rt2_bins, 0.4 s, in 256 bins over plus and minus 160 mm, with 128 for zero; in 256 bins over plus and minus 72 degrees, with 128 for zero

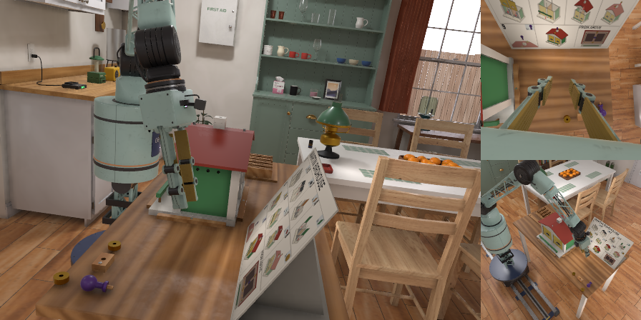R 441 -841 153, 26 -11 -96, -20 -98 6, 48. Base. Camera 597 -1664 496, -4 96 -28, 99 8 11

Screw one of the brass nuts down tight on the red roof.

0 53 113 91 136 144 138 186 128 128 128
